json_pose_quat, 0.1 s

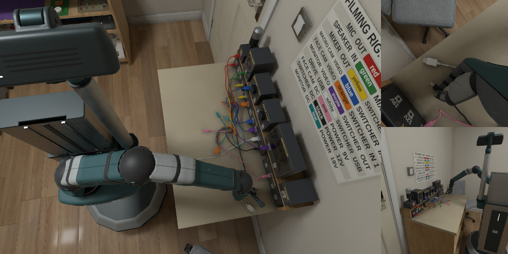R 211 662 36, -7 78 -62, 19 -60 -78, 0, tips 17 36 124, 16 57 125, 7 45 63. Base. Camera 260 352 996, -37 10 -92, 17 98 4
{"arm": {"position": [0.211, 0.662, 0.036], "rotation": [0.437, -0.894, -0.104, -0.011], "gripper": 0.000, "thumb": [0.017, 0.036, 0.124], "index": [0.016, 0.057, 0.125], "middle": [0.007, 0.045, 0.063]}, "base": [0.000, 0.000, 0.000]}

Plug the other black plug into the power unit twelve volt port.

{"arm": {"position": [0.217, 0.664, 0.035], "rotation": [0.431, -0.899, -0.072, -0.018], "thumb": [0.019, 0.046, 0.121], "index": [0.017, 0.046, 0.122]}}
